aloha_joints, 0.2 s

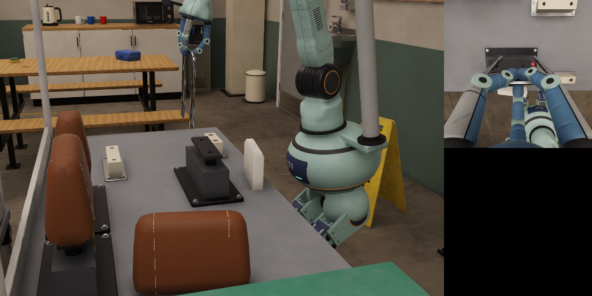R joints -18 0 84 -10 72 145, 464 109 400, 27 -3 -96, -56 -82 -13, 5, tips 0 -7 146, 5 3 146, -15 9 146. Torso joints 181. Base. Camera 853 1421 566, -34 -89 -31, -94 35 1
[-0.319, -0.004, 1.464, -0.182, 1.255, 2.528, 0.03, 0.000, -0.007, 0.146, 0.005, 0.003, 0.146, -0.015, 0.009, 0.146, 0.181, 0.000, 0.000, 0.000]

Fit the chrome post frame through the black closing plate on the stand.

[-0.396, -0.041, 1.520, -0.209, 1.257, 2.608, 0.00, 0.000, 0.003, 0.141, -0.008, -0.005, 0.138, -0.001, 0.001, 0.139, 0.181, 0.000, 0.000, 0.000]
